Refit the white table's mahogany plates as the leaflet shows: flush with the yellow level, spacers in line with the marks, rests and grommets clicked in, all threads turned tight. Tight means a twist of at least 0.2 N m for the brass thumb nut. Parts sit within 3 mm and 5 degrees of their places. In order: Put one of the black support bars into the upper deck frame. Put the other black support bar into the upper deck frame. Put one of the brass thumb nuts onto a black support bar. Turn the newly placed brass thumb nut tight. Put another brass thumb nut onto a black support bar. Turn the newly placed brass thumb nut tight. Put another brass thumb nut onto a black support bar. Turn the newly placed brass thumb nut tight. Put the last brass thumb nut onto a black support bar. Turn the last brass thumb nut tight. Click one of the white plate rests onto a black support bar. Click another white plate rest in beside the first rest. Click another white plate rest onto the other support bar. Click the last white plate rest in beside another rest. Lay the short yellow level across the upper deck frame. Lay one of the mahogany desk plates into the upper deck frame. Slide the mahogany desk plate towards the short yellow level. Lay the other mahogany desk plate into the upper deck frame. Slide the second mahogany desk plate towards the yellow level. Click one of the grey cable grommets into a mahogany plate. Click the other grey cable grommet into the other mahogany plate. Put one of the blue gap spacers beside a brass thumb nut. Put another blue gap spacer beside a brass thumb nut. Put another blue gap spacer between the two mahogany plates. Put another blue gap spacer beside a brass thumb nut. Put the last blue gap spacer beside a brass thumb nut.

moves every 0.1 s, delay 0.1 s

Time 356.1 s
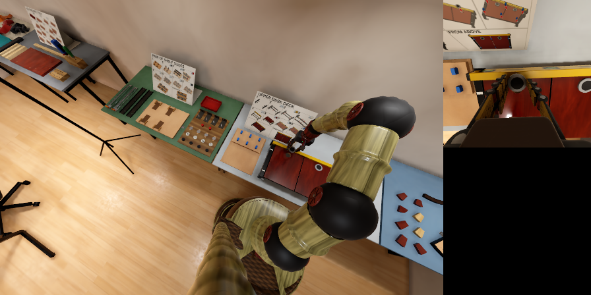C566 R626727348500600500590500456046e596570297

hold
R500499500
hold
hold
hold
hold
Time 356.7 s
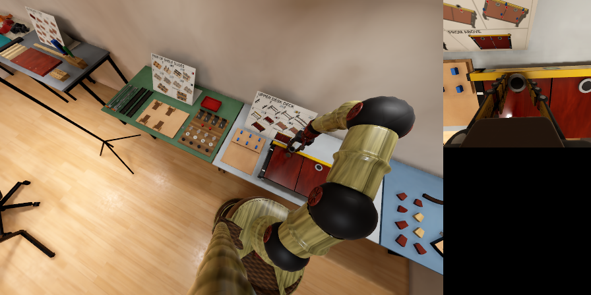C566 R625727348500600500590500456046e596570297

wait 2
R496499491
R492500483
R490504480
R492509483
R495513490
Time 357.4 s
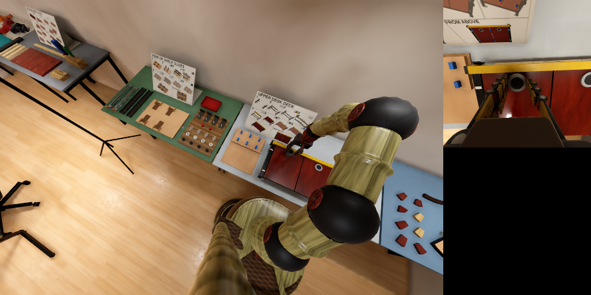C566 R623729343500600500590500456046e595569295

R499513496
R500507499
hold
R500498498
hold
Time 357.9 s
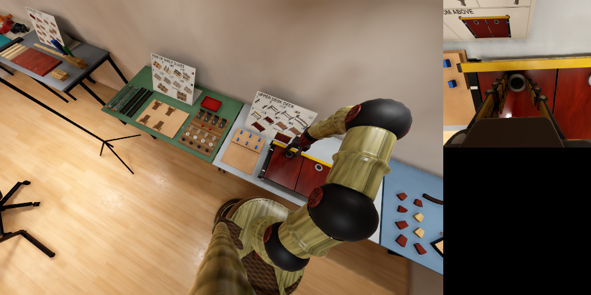C566 R622733341500600500590500456046e596572296

R500499498
hold
R500501499
R500503499
R500505499
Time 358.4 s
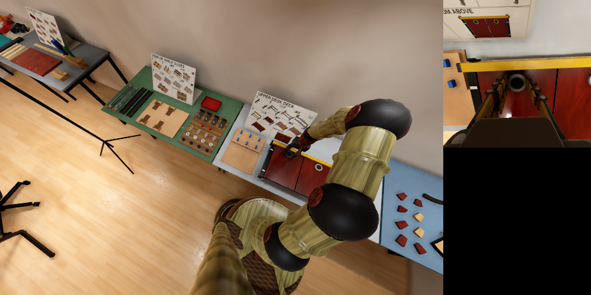C566 R622734341500600500590500456046e596572297

R500506499
R500505499
hold
hold
hold
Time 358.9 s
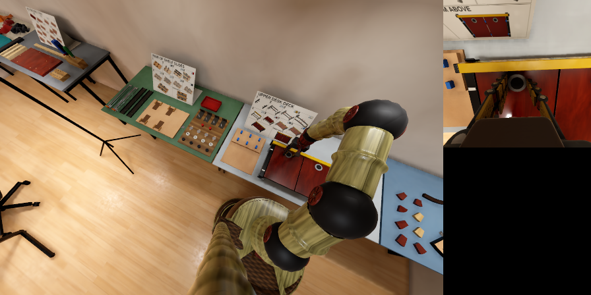C566 R622736342500600500590500456046e597574298

R500499499
R500495499
hold
hold
R500495498
hold
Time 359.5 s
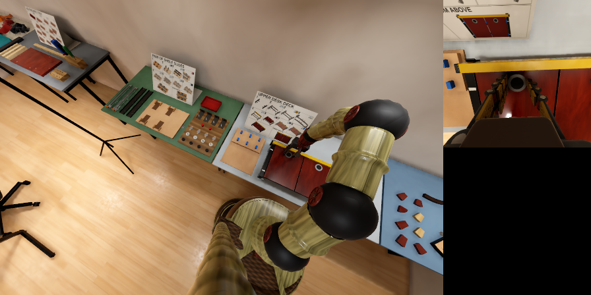C566 R622735341500600500590500456046e596573297

hold
hold
hold
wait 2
R500499499
R500501499499500500514
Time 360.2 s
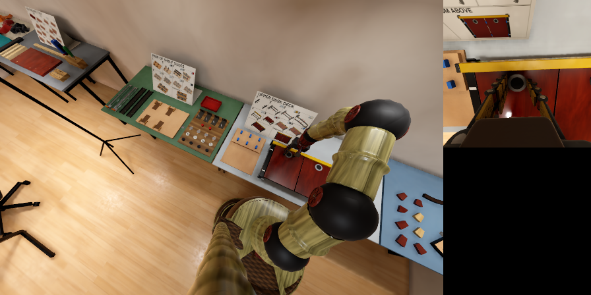C566 R622735341500600501590501456046e597573297

hold
hold
hold
hold
hold
hold
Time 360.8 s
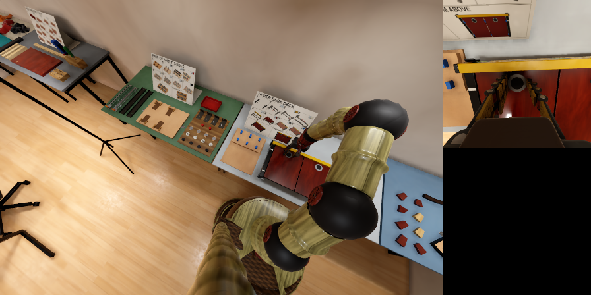C566 R622736341500600500590500456046e597574297

hold
hold
hold
hold
hold
R500489498
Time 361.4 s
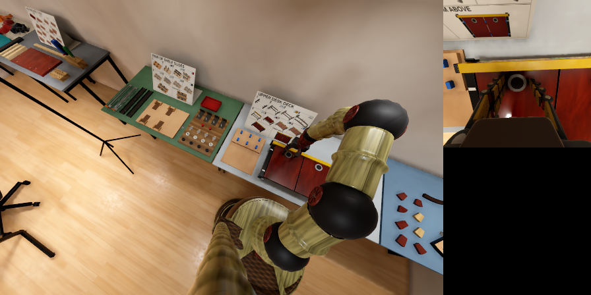C566 R622735341500600500590500456060e597574298

R498480500500500500475
R488476507
R473481515500500500500
R459487527
R449493535
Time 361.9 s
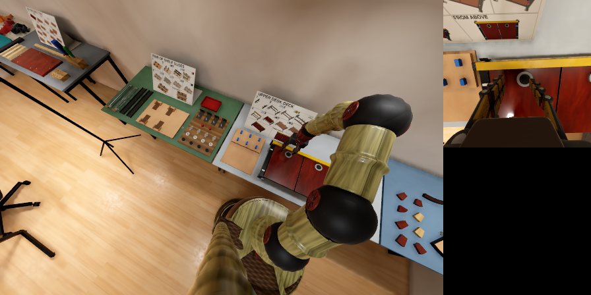C566 R615727346500600500590500456060e591568297

R444497538
R442498538
R442498537
R443498537
R443498537
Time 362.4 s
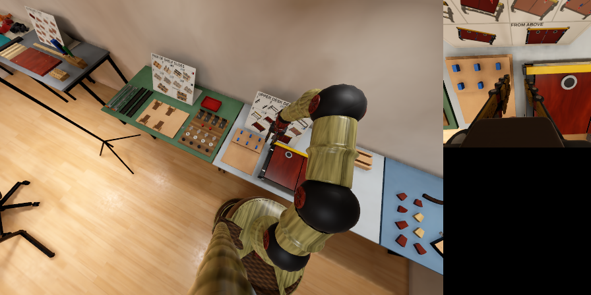C566 R587726365501600499590499456035e575570305

R443498538
R443499538
R443501537
R445506536
R450511533
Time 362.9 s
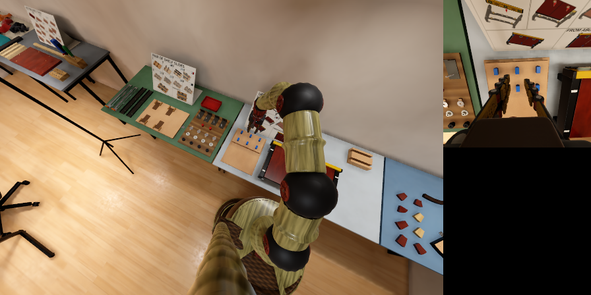C566 R558727384501600499590499456035e558577314

R466522522
R482529511
R495529502
R500520500
R502510499
